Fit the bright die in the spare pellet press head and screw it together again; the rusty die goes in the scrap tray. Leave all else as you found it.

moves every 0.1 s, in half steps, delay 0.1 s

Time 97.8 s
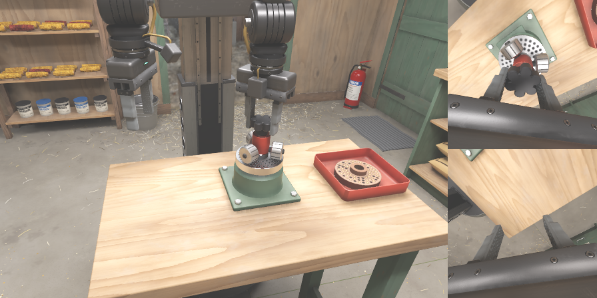C531 R460567388500600500483500402068e407468391 L522576396500600500576500435047e566469421

L503498505500612500500e502496501
L503498505500610500500e508504500
L503498505500610500500
L503498503500610500500e502498501
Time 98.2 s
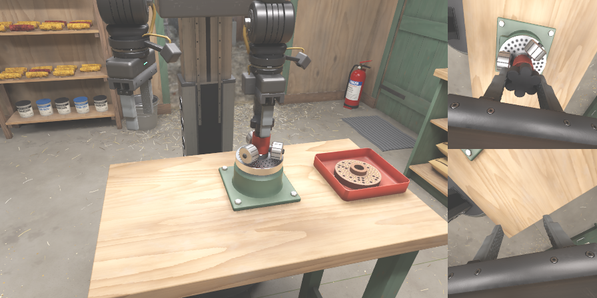C531 R460567388500600500483500402068e407468391 L522576397500600501506501400047e566469421

L503498503500612500500e502498501
L503498503500610500500e506502500
L504498501500588500500
L502498501500544500500
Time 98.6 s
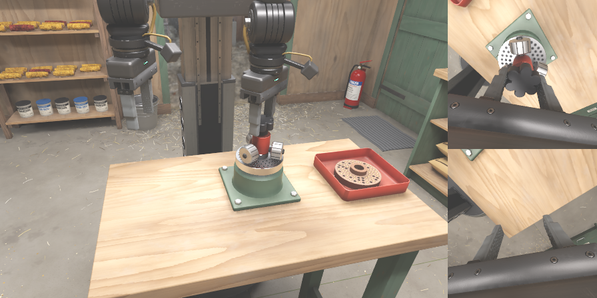C531 R460566388500600500483500402068e407468391 L522576397500600501433500425047e566469421

hold
L502498501
hold
hold
L502498501500500500514
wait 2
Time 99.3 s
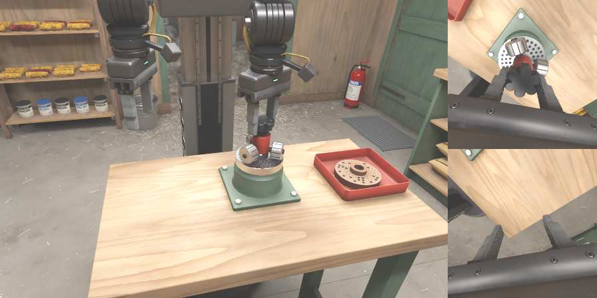C531 R460567388500600500483500402068e407468391 L522576397500600501425500433047e566468421

hold
hold
hold
L500500500500492500500
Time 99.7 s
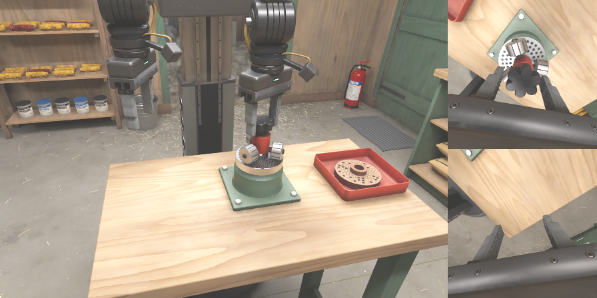C531 R460566388500600500483500402068e407468391 L523576397500600501426500433061e566468421

L500500500500456500500
L499500502499414502500
L502500501500394500500
L502500501500390500500
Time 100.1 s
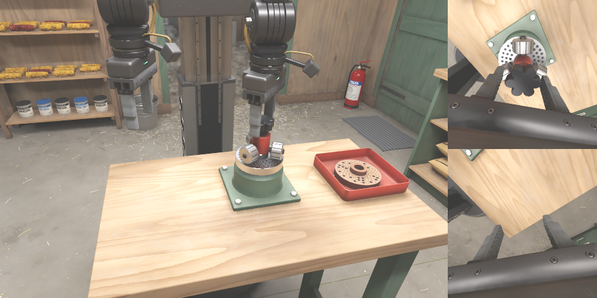C531 R460567388500600500483500402068e407468391 L523576397499600500458500409061e568470421

L500500500500388500500
L500500500500388500500
L500500500500388500500
L499500502500388500500
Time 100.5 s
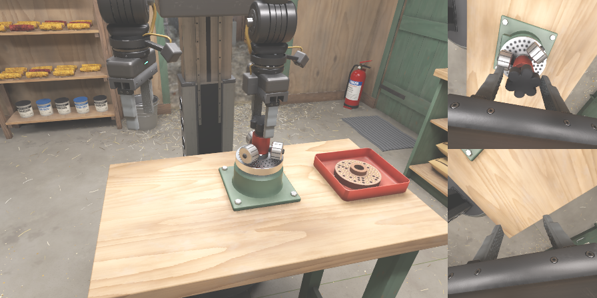C531 R460567388500600500483500402068e407468391 L523576397500600500536500407061e571477420

L499500502500388500500
L500500500500390500500e502510501
L500500500500388500500e500502500
L500500500500388500500e500498500
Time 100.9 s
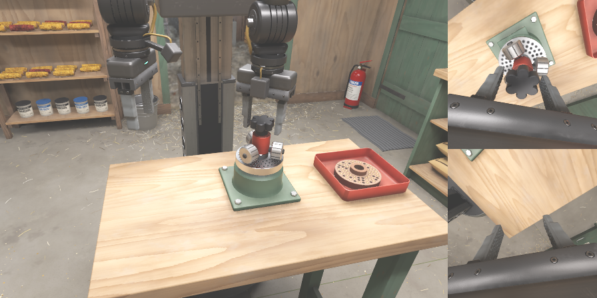C531 R460567388500600500483500402068e407468391 L523576397500600500592500461061e573482420

Re500502500 L500500500500388500500e500502500
L500500500500388500500e500502500
L500498500500388500500e500500500
L499500502502390501500e498496499
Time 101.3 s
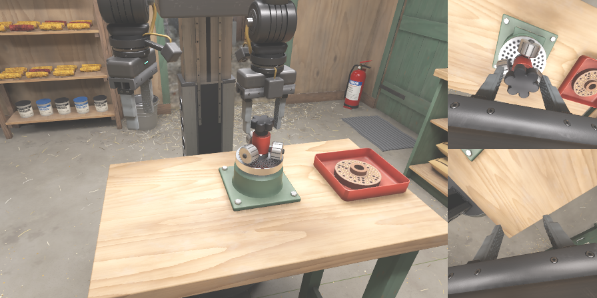C531 R460567388500600500483500402068e407469391 L523576397500600500591500541061e573482420

L500498500500390500500e498496499
L500500500500388500500e500500500
L499502502500388500500e500504500
L500498500500390500500e502498499
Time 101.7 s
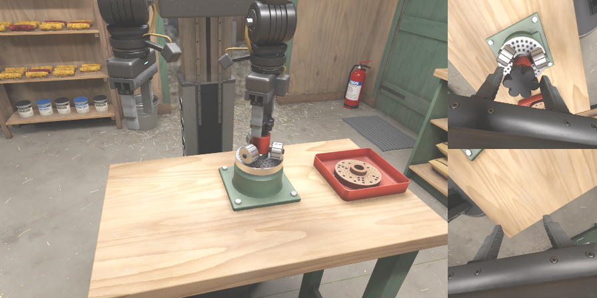C531 R460567388500600500483500402068e407469391 L523576397500600500534500594061e573482420

Re498498499 L500498500500390500500e500498500
L500502500500390500500e501498498
L500500500500390500500e498498499
L500500500500388500500e498496499
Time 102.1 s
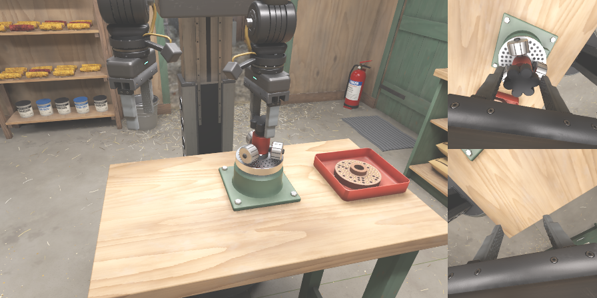C531 R460566388500600500483500402068e407469391 L523576397500600500457500590061e573482420

L499500502502388501500e502500499
L500498500499396502500
L502500501500432500500
hold
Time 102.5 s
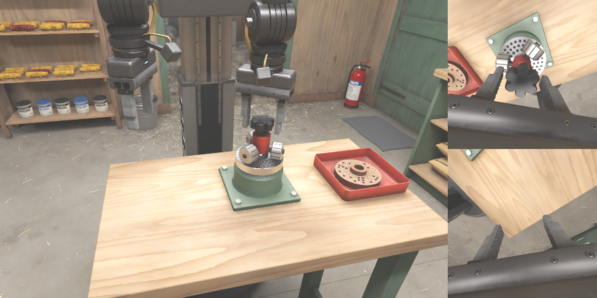C531 R460566388500600500483500402068e407469391 L522576397500600500406500535061e573482420

hold
L498500499500500500460
L498500501500500500460
L499500502500500500460
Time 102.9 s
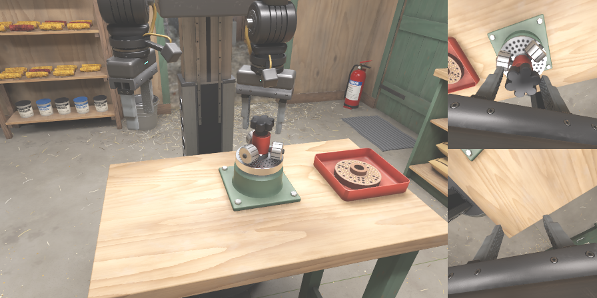C531 R460567388500600500483500402068e407469391 L523576397500600500405500531061e573483420

L502498501499502502460
L500498500499502502490
L500498500500500500490
L500498500499506502490
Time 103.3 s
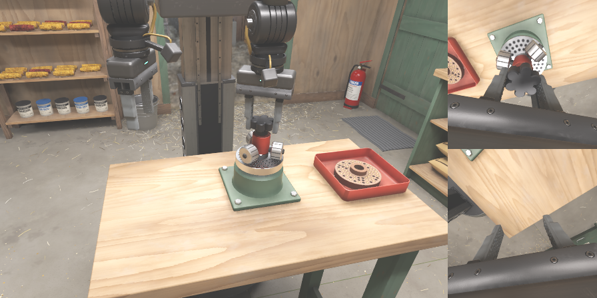C531 R460567388500600500483500402068e407469391 L523576397500600500405500531047e573483420

L500498500499544502500
L500498500500586500500e492476500
L498498499500608500500
L498498501500612500500
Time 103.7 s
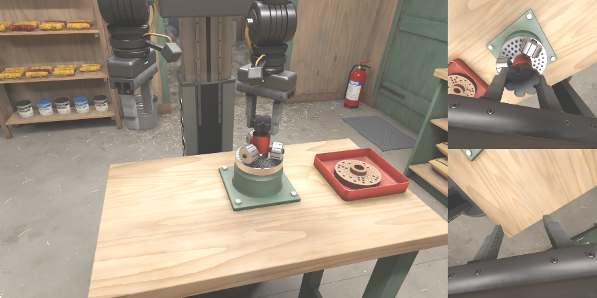C531 R460567388500600500483500402068e407469391 L523576397500600500425500566047e573481420

L498498501500612500500e487468501
L498498501500612500500
L498498501500612500500
L497498503500612500500e483470502
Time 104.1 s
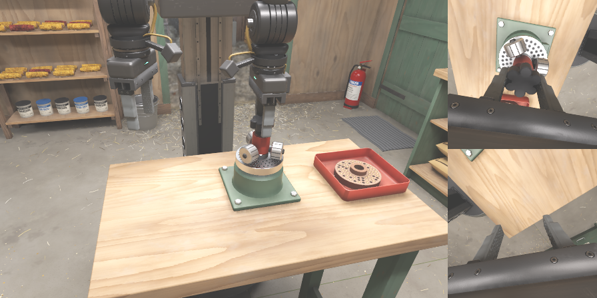C531 R460567388500600500483500402068e407469391 L523576397500600500495500600047e570475420

L497498503500612500500
L497498503500612500500
L497498505500612500500e489486501
L497498505498612499500e500500500
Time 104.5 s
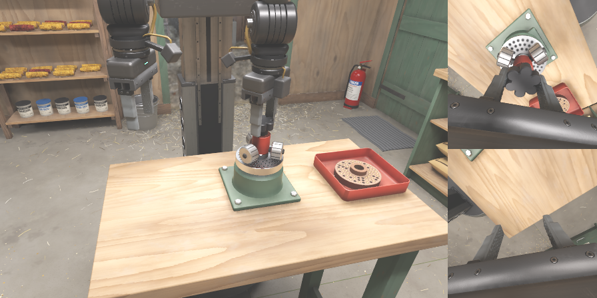C531 R460567388500600500483500402068e407469391 L523576396500600500569500572047e567470421

L498498506498612499500
L498498506498612499500e500502500
L498498506498610499500
L500498506500610500500e500498500
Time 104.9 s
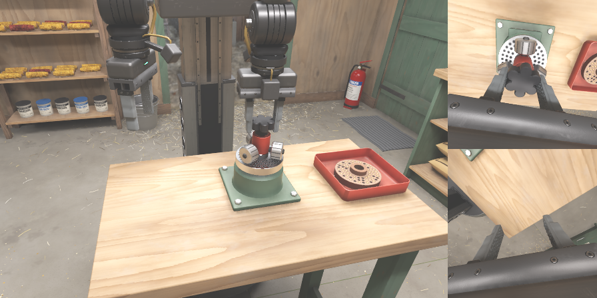C531 R460567388500600500483500402068e407469391 L523576396500600500600500500047e566469421

L500498506500612500500e502496501
L500498506500612500500e506504500
L502498507500612500500e506504500
L503498505498614499500e500500500
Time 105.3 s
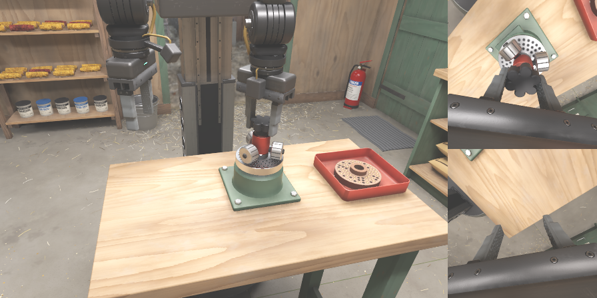C531 R460567388500600500483500402068e407469391 L522576396500600501570501428047e566469421

L503498505498612499500e506504500
L503498505498610499500
L503498503498610499500e502498501
L503498503498610499500
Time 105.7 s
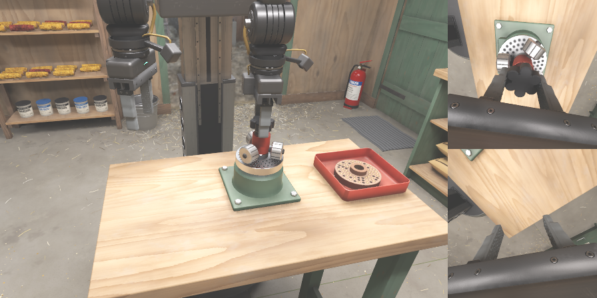C531 R460567388500600500483500402068e407469391 L522576397500600501496501400047e566469421

L503498503498610499500e502498501
L504498501498604499500
L504498501498566499500
L502498501498526499500
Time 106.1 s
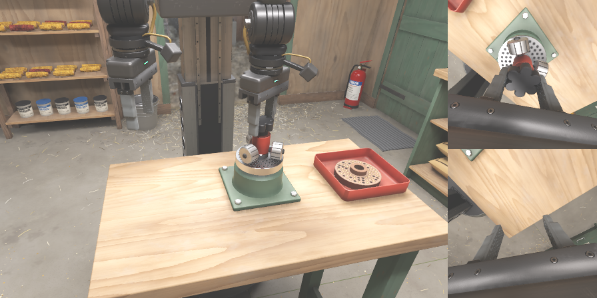C531 R460567388500600500483500402068e407469391 L522576397500600501429500430047e565468421

hold
hold
L502498501498498499514
hold
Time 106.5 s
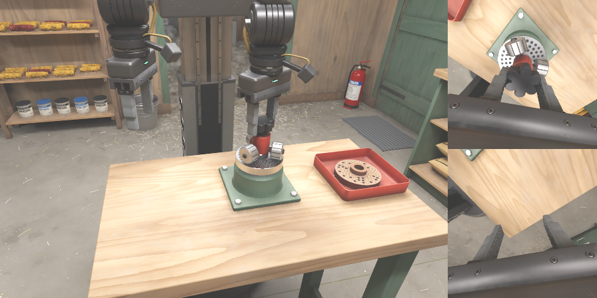C531 R460567388500600500483500402068e407469391 L522576397500600501425500434047e565468421

hold
hold
L500500500500494500500
L500500500500456500500
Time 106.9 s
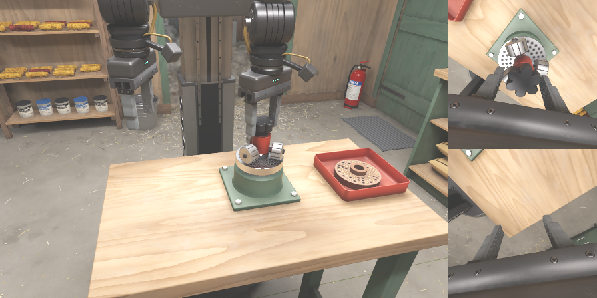C531 R460566388500600500483500402068e407469391 L523576397500600500426500433061e565467421

L500500500499414502500
L502500501499392502500
L502500501500390500500
L500500500502390501500
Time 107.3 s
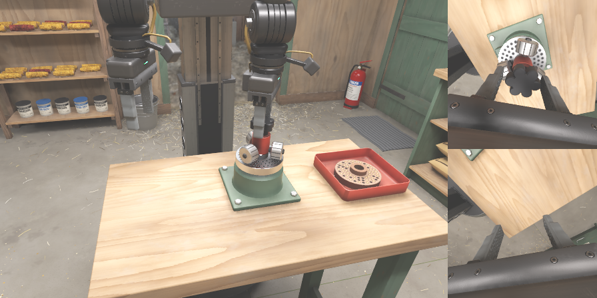C531 R460567388500600500483500402068e407469391 L523576397499600500477500403061e568471421

L500500500500388500500
L500500500500388500500
L499500502500388500500
L500500500500390500500
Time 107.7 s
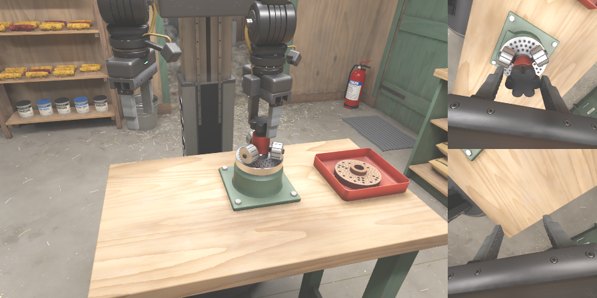C531 R460567388500600500483500402068e407469391 L523576397500600500555500416061e571478420

L502500501500390500500
L500500500500390500500e504508499
L500500500500388500500e500500500
L498500501500390500500e496492499
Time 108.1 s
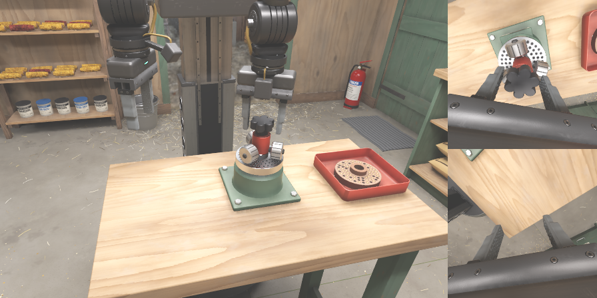C531 R460567388500600500483500402068e407469391 L523576397500600500598500481061e573482420

L499500502500388500500
L500498500500388500500e498496499
L502502501502388501500e500502500
L500498500500388500500e498494499
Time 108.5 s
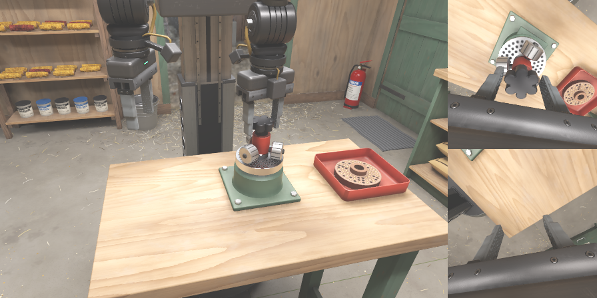C531 R460566388500600500483500402068e407469391 L523576397500600500582500558061e573482420

L499500502500388500500e500500500
L500498500500388500500e498490499
L500500500500388500500
Re500502500 L500500500500390500500e500498500
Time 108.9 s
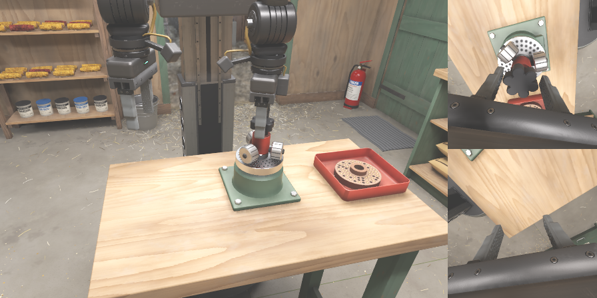C531 R460566388500600500483500402068e407469391 L523576397500600500515500599061e573482420

L500502500500388500500
Re502500501 L500500500500388500500e500496500
Re502498501 L500498500499388502500e502498501
L499498502500388500500e498492499
